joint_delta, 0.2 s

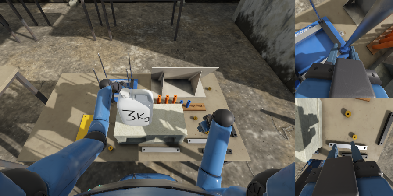R joints 18 -7 130 1 -109 -36, 399 -313 137, 23 -6 -97, 31 -94 13, 43. L joints 2 26 70 31 -69 -51, 695 127 98, 46 -47 -76, -71 -71 1, 38. Torso joints 634. Base. Head 0 54. Camera 102 0 830, 58 0 -81, 0 -100 0

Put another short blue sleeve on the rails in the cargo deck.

R508540452522498452495 L515484579488437527500 B500500500
